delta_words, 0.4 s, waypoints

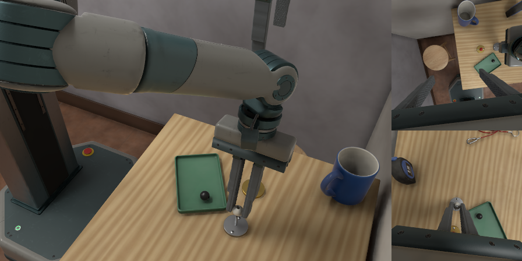R 79 608 424, -12 96 -24, -89 0 46, 19. L 141 397 670, 0 100 0, -43 0 -90, 128. Camera 668, 0 70 72, 100 0 0

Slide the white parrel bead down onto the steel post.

R down 10 tipnear 1 close 19 L right 0 tipaway 0
